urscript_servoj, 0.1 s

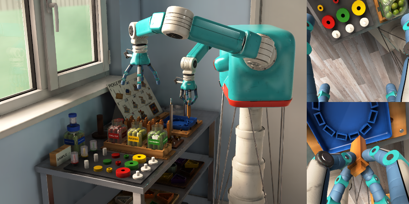R joints 30 86 -60 136 64 -70 -125, 260 -365 150, -1 -1 -100, -99 -11 1, 12, tips 0 -12 122, 17 0 123, 0 13 122, -16 0 123. L joints 106 41 -92 88 -68 79 -26, 479 104 369, 0 0 -100, 0 -100 0, 126, tips 0 73 123, 73 0 123, 0 -73 123, -73 0 123. Torso joints 493. Base. Camera 345 1711 732, 5 -96 -27, -100 -5 -1
servoj([0.5152, 1.4984, -1.0481, 2.3740, 1.1212, -1.2198, -2.1767]) # right
rq_move(232) # right
set_thumb([0.000, -0.012, 0.122]) # right
set_index([0.017, 0.000, 0.123]) # right
set_middle([0.000, 0.013, 0.122]) # right
set_ring([-0.016, 0.000, 0.123]) # right
servoj([1.8514, 0.7229, -1.6140, 1.5379, -1.1955, 1.3761, -0.4561]) # left
rq_move(0) # left
set_thumb([0.000, 0.073, 0.123]) # left
set_index([0.073, 0.000, 0.123]) # left
set_middle([0.000, -0.073, 0.123]) # left
set_ring([-0.073, 0.000, 0.123]) # left
set_torso([0.493])
set_base([0.000, 0.000, 0.0000])

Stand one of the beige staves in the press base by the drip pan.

servoj([0.4800, 1.5353, -1.0632, 2.3305, 1.1157, -1.1463, -2.2747]) # right
rq_move(255) # right
set_thumb([0.000, -0.008, 0.120]) # right
set_index([0.006, 0.000, 0.118]) # right
set_middle([0.000, 0.006, 0.119]) # right
set_ring([-0.005, 0.000, 0.118]) # right
set_base([0.000, 0.000, -0.0005])
